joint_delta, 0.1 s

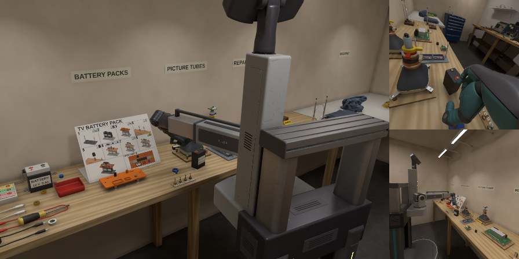R joints -26 89 144 -39 -106 146, 640 139 941, 35 -17 -92, -45 -89 -1, 25, tips 16 18 106, 16 79 105, 6 36 86, -9 32 78, -18 32 70. Torso joints 630. Base. Camera -748 727 1603, 84 -41 -35, -43 -90 2

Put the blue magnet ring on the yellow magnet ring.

R466464499527496560500t499499500i500500500m500500500r500500500l500500500 B500500500
